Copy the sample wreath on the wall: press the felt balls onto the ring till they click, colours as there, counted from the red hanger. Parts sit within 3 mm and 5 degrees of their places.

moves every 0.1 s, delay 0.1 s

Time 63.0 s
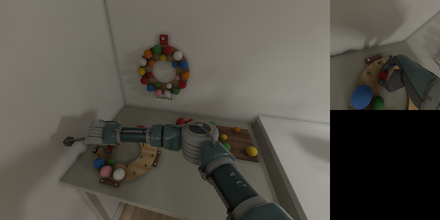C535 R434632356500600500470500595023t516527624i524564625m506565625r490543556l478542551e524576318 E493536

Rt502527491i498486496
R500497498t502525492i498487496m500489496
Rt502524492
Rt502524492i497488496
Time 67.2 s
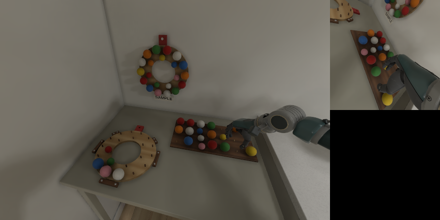C535 R577616356500600500456500590052t515513624i524580626m506580625r490540566l479539559e621561260 E493536

R546504498500498500500
R534508498
R523512499
R512510499
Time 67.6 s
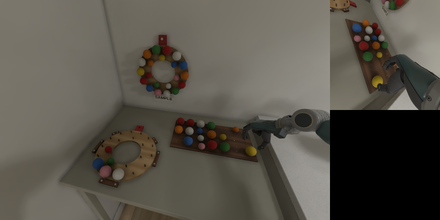C535 R595619355499600500454500589052t515513624i524580626m506580625r490540566l479539559e623561255 E493536

R504505499
hold
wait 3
R498499498
R498498498
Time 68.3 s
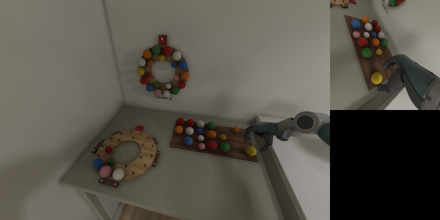C535 R597621355499600500454500589052t515513624i524580626m506580625r490540566l479539559e623561254 E493536

hold
hold
hold
R499511498
R499522497
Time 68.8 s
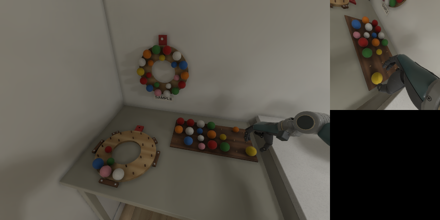C535 R597621355499600500454500589052t515513624i524580626m506580625r490540566l479539559e623561254 E493536

R499526497
R499520498
R499512499
R499507499t500503500i500497500m500497500
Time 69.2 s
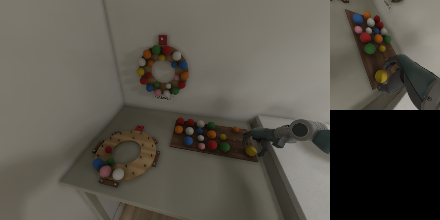C535 R597630355499600500454500589052t515513624i524580626m506580625r490540566l479539559e622562255 E493536

Rt500505500i500495500m500495500
R499501499t500505500i500495500m500495500
Rt500505500i500494500m500495500
Rt500504500m500495500
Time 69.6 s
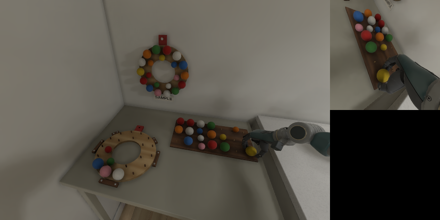C535 R597632355499600500454500589044t515517625i524576626m506576625r490540566l479539559e622562255 E493536

Rt500501500i500498500m500499500
R499498499t500507499i500496499m500498499r500500499l500500499
R499492499t501513497i499493498m500495498r500500497l501500497
R498483499t501517496i499491498m500493497
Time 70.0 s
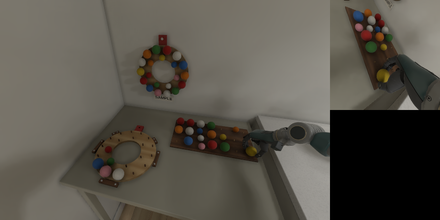C535 R597632355499600500454500589039t515520625i524573626m506573625r490540566l478539559e622562256 E493536

R493471499m500493498r500500497l501501497
R486464499t502516496i499490498m500492498r500500497
R475468500l500501498
R464478501r500500497l500500498
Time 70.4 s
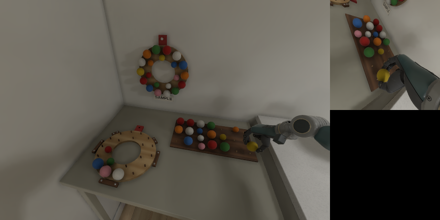C535 R595622355500600500454500589036t515522624i524572625m506572625r490540562l479540555e623561254 E493536

R452489502l500500498
R445495502500501500500r500501497l500501498e496501520
R441498502e494501524
R440499502e492502527
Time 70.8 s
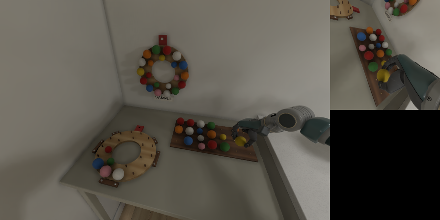C535 R578617356500600500455500589036t515521624i524572625m506572625r490541559l479540553e622562259 E493536

R440500502r500501498l500501499e490504529
R441499502500501500500e487504532
R441499502e484503535
R441499502r499501499
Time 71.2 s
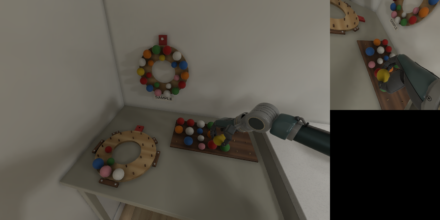C535 R554616357500600500456500590036t515521624i524572625m506572625r490542556l478542551e617562271 E493536

R441500502
R441500502500501500500
R441500502
R441499502
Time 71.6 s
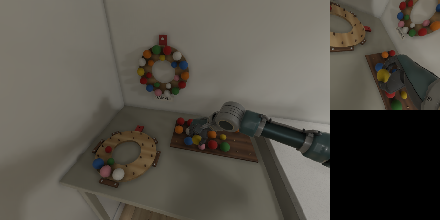C535 R531616358500600500456500590036t515521624i524572625m506572625r490543556l478542551e609564286 E493536

R442499502500501500500e463503538
R442499502e461501536
R441499502e458501534
R441500502
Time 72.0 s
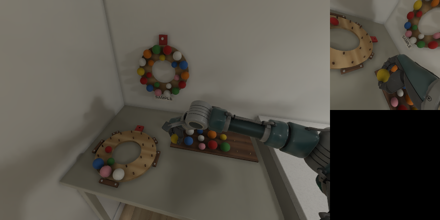C535 R508616359500600500458500591036t515521624i524572625m506572625r490543556l478542551e594566301 E493536

R442499502501501500500
R442499502
R441499502e447501523
R441500502500501500500e445499520
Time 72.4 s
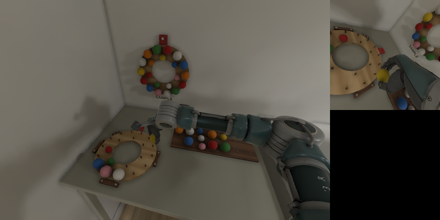C535 R485616360500600500458500591036t515521624i524572625m506572625r490543556l478542551e575567313 E493536

R442499502e445498516
R442499502
R442499502
R441500502501501500500
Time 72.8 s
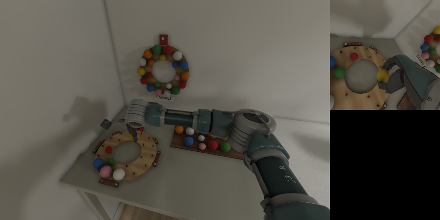C535 R461616361500600500459500591036t515521624i524572625m506572625r490543556l478542551e554567320 E493536

R441500502
R442500502e442498496
R449501502500501501500
R457503502
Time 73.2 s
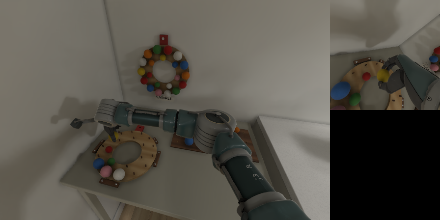C535 R438617362501600500460501592036t515521624i524572625m506572625r490543556l478542551e530567320 E493536

R469507501
R479509500
R491507500501501500500
hold
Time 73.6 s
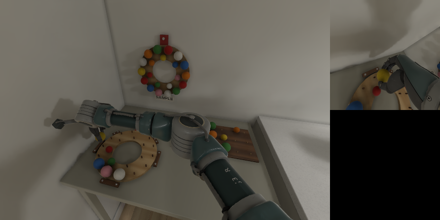C535 R425619363500600499461501592036t515521624i524572625m506572625r490543556l478542551e516568317 E493536

hold
R500499499
hold
hold
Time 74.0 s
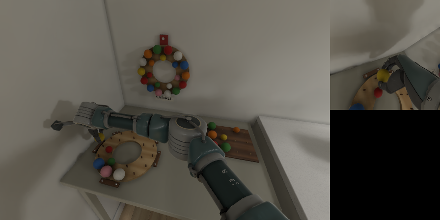C535 R424620363500600500462500592036t515521624i524572625m506572625r490543556l478542551e514569316 E493536

hold
hold
R502500499
hold
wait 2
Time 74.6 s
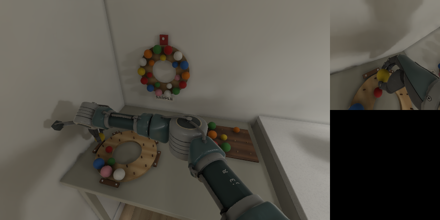C535 R424620363500600500462500592036t515521624i524572625m506572625r490543556l478542551e515569316 E493536

R500508499t501519496i499488498m500491498
R500516499t501522495i498487497m500490497
R501520498
R501517498t502520495i498489497m500492497
R501514499t502517496i499490498m500493498
